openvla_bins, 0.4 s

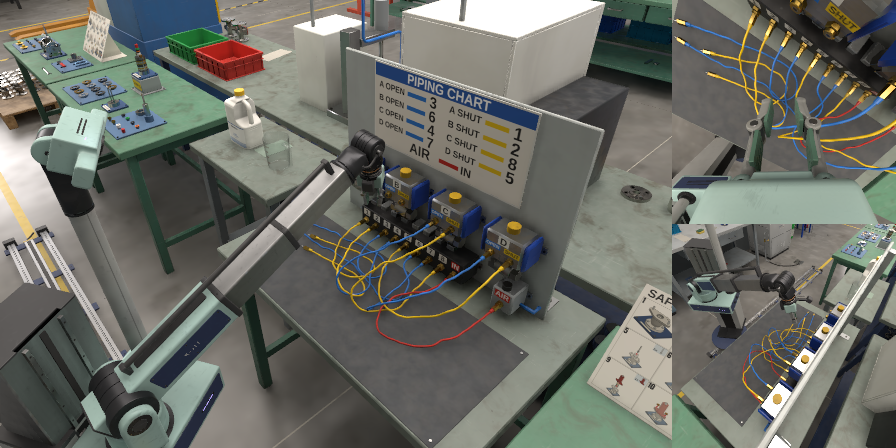R 112 -74 1471, 12 59 80, 96 13 -24, 28. Base. Camera 1125, -4 -79 -61

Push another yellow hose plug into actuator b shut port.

75 137 169 123 85 95 74 128 128 128
